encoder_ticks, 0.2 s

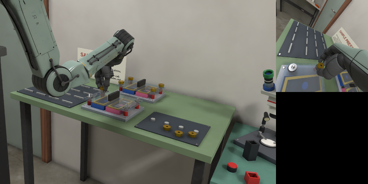R joints 22 12 103 36 -100 -60, 563 -57 72, 1 1 -100, 64 77 1, 21, tips 20 36 148, 31 76 150, 8 76 150, -13 51 67. Torso joints 667. Camera -491 -542 431, 91 27 -31, 31 -95 8
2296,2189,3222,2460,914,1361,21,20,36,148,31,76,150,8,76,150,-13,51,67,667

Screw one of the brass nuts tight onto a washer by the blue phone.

2281,2145,3278,2402,984,1485,6,20,48,145,30,70,148,8,70,147,-13,50,68,667
